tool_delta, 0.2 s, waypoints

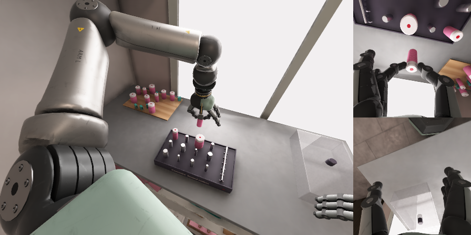R 450 440 58, 0 100 0, -76 0 65, 126, tips 0 -75 145, 23 74 147, 0 74 147, -23 74 147. L 106 426 452, 8 98 20, -96 2 26, 18, tips 0 18 144, 23 -82 144, 0 -18 146, -23 -78 145. Base. Head 40 44. Camera 589, 0 69 72, 100 0 0

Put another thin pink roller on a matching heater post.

R500500500500500500500 L549493480500500500486t500480491i500500500m500529485r500500500 B500500500 E497501
